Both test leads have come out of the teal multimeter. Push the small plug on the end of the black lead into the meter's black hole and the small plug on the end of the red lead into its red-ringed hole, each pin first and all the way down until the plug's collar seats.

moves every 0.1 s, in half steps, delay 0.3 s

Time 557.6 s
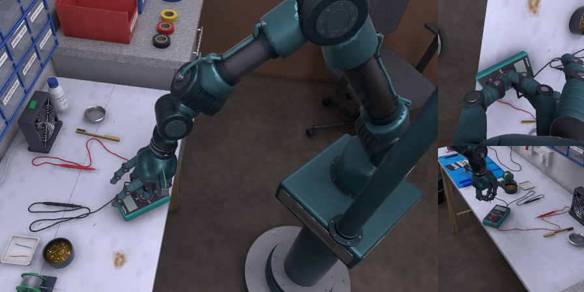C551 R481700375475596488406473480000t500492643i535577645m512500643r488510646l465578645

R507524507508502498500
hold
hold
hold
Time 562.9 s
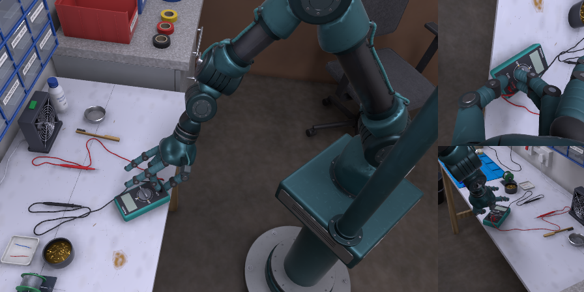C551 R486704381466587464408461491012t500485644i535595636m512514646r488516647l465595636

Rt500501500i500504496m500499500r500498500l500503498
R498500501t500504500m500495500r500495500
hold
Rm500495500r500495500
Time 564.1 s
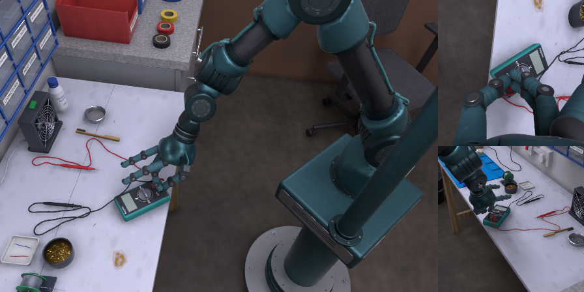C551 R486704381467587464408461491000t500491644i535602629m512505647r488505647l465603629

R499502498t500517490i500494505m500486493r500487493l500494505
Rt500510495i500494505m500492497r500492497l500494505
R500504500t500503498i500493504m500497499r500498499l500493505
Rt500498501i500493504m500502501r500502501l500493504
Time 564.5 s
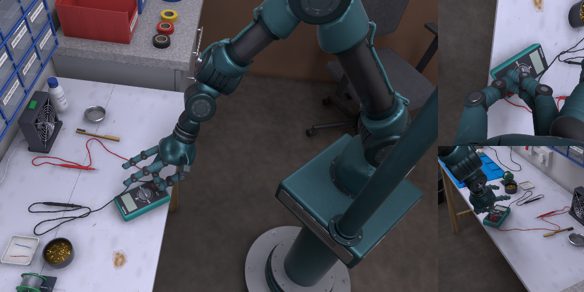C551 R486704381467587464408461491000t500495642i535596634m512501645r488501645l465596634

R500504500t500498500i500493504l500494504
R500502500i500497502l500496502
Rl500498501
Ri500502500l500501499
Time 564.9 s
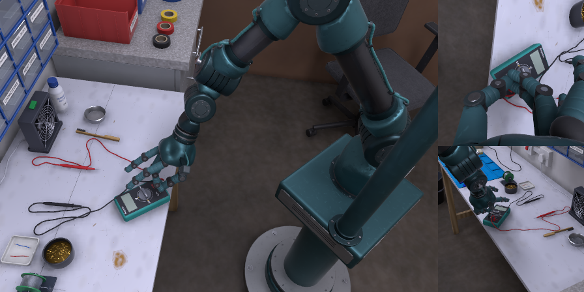C551 R486705381467587464408461491000t500493643i535588639m512503646r488503646l465588640

Ri500503499l500503498
Rm500499500l500503498
R500502500t500501500i500501499l500503498
R497508499i500501499r500499500l500502499
R497514499
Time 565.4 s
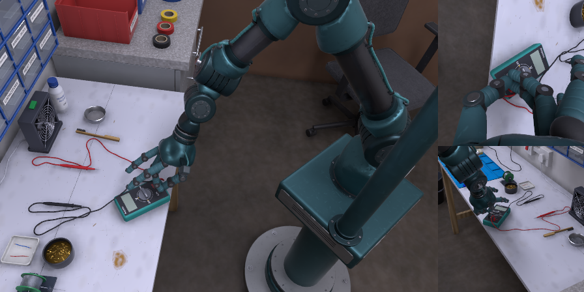C551 R486705381467587464408461491000t500492643i535589640m512503646r488503646l465588639

R499518498t500505498i500502499m500496498r500496498l500501499
R502520499t500515493i500501500m500488494r500489495l500499500
R502522499t500523487i500496502m500482489r500482490l500496502
R501522497t500522487i500496503m500482490l500494503
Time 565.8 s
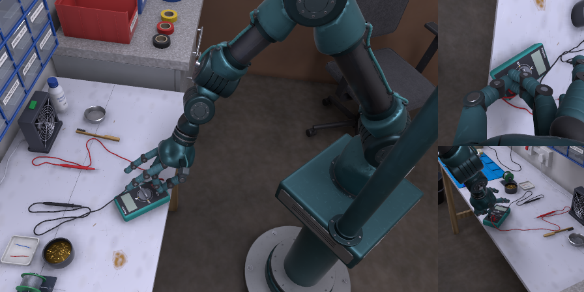C551 R486707381467587464408461491000t500493643i535590638m512503646r488503645l465590638

R501522497i500496502l500495503
R502524496t500519488i500495503r500484492l500495503
R502526496t500516491i500498501m500486492r500487494l500496502
R502522496t500512493i500498501m500489494r500490496l500497502
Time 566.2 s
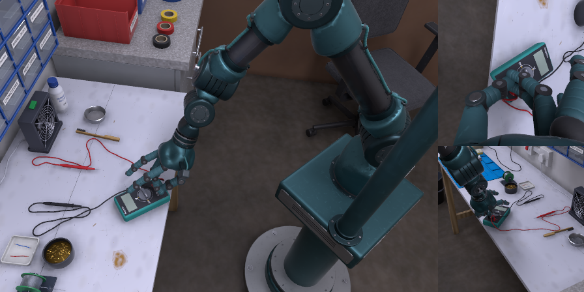C551 R486709381466587464409460491000t500496642i535588641m512501645r488501643l465585641

R502520496t500508496i500499500m500492496r500493498l500501500
Rt500504498i500501499m500495498r500496500l500504498
Rt500501500i500505497m500498499r500498502l500506497
Rt500501500i500508495m500498499r500499502l500508495
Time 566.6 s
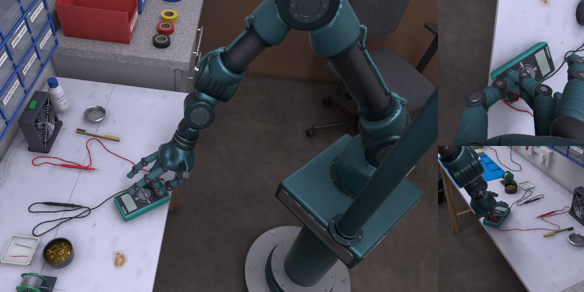C551 R486710381466587464409460491000t500496642i535584642m512501645r488502643l465582643

R503516493t500501500i500507496m500498499l500507496
R503504493t500495501i500507495m500504500r500505503l500507495
R504488495t500484502i500509494m500516501r500517504l500509493
R503466498t500481501i500510492m500518500r500518502l500510492
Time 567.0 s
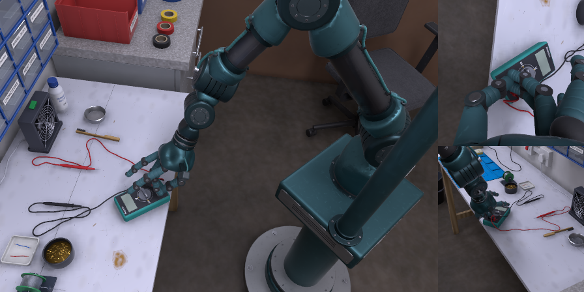C551 R486710382466587464409460491000t500495643i535591638m512503646r488502643l465590638

R505448504t500479501m500521501r500523502
R510436505r500514500
R518432506
R535432504
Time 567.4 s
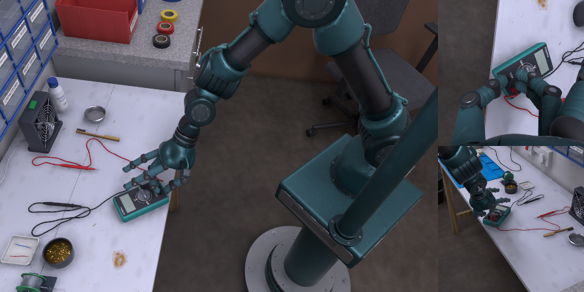C551 R487704381466587464408461491022t500480644i535601631m512520646r488520646l465601630

R553438505r500501500
R556454503
R544472503
R527488502
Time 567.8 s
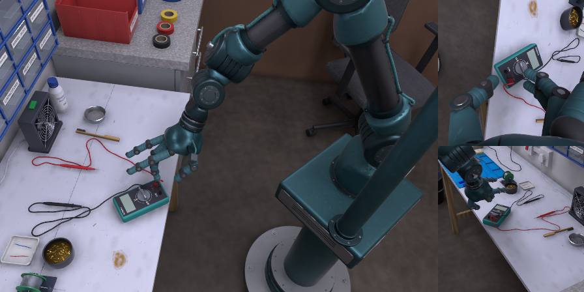C551 R492693382466587464408461491038t500471644i535602629m512528647r488528646l465602629

hold
hold
hold
hold
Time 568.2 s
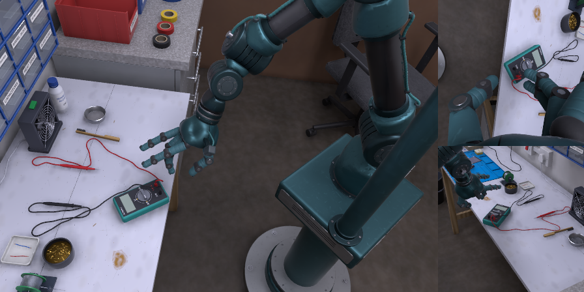C551 R499688383466587464408461491039t500470644i535602629m512528647r488528646l465602629

hold
hold
hold
hold
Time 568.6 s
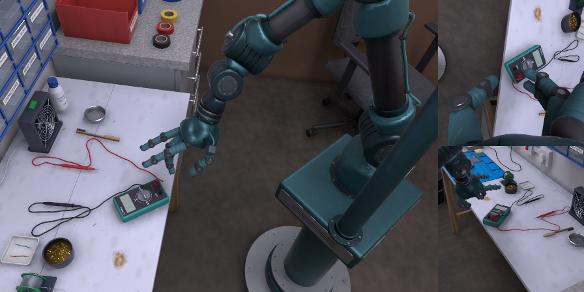C551 R499688383467587464408461491039t500470644i535602629m512528647r488528646l465602629

hold
hold
hold
hold
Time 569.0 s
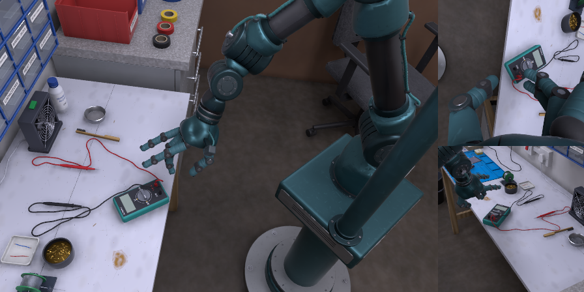C551 R499688383467587464408461491039t500470644i535602629m512528647r488528646l465602629

done
